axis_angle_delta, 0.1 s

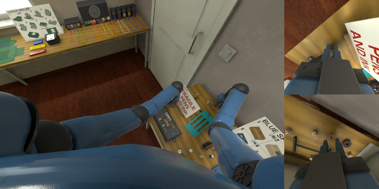R 544 -485 819, 0 0 -100, -34 -94 0, 26. L 523 -132 786, 0 0 -100, -20 -98 0, 13. Base. Camera 97 11 1586, 50 9 -86, 17 -98 0

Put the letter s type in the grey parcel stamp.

right position: 0.0 0.0 0.0; rotation: -0.35 0.29 0.89 0.1
left position: -0.2 0.1 1.6; rotation: 0.04 0.04 1.00 0.5; gripper: 1.1
base: 0.0 0.0 0.0
